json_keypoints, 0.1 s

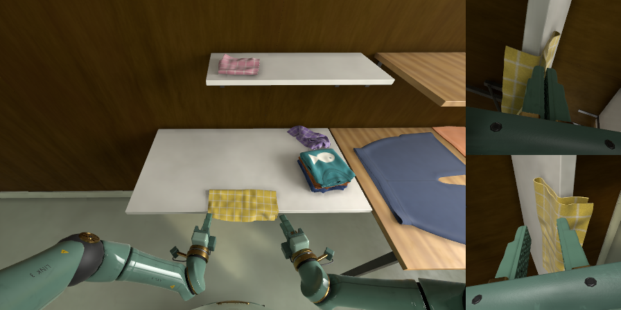R 381 -176 806, 93 21 -31, -27 -17 -95, 31. L 411 89 775, 97 -14 -21, 21 -1 98, 2. Base. Head 0 48. Camera 122 0 1444, 67 0 -74, 0 -100 0
{"right": {"points": [269.2, -201.3, 843.0, 387.6, -172.1, 830.4, 373.7, -180.8, 782.3]}, "left": {"points": [294.5, 106.4, 800.3, 412.9, 89.2, 785.9, 408.3, 89.5, 764.5]}, "base": [0.0, 0.0, 0.000], "head": [0.002, 0.836]}

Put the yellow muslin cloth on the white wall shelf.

{"right": {"points": [277.4, -199.6, 868.1, 392.4, -161.8, 846.4, 375.9, -178.1, 797.7]}, "left": {"points": [294.5, 106.5, 800.3, 412.7, 89.3, 785.1, 408.5, 89.6, 765.4]}, "base": [-0.2, 0.2, 0.000]}
